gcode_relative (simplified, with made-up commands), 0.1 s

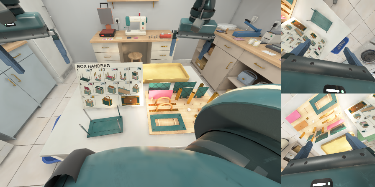R 371 -411 394, 10 -6 -99, 66 75 2, 110. L 490 81 427, 0 0 -100, 0 100 0, 110. Base. Head -29 46. Camera 100 -39 586, 61 -34 -72, -49 -87 0

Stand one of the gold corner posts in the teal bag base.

T1 G91 G1 X-7.0 Y-18.5 Z-3.1 A0.7 B-0.8 C-7.0 S110.0
